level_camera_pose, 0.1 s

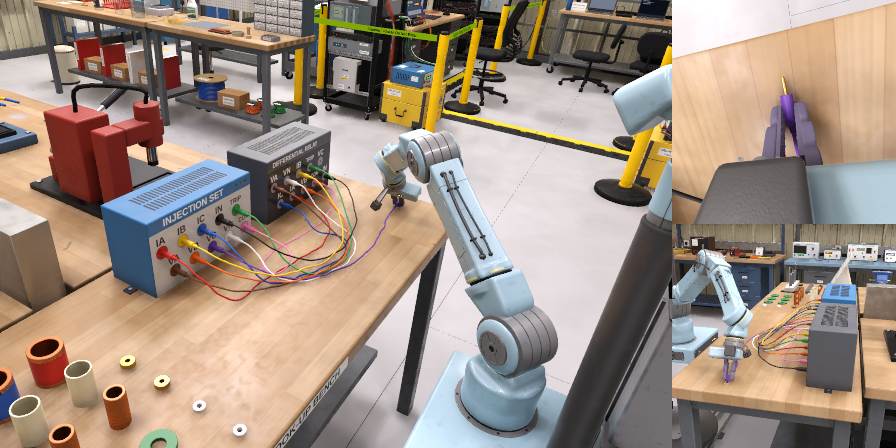R 234 701 1392, 23 86 44, 87 1 -48, 11. Camera 1596, 3 50 87, 100 -6 0
R559675598523586544587501452011

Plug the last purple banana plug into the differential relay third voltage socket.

R558673598523586545588501452000
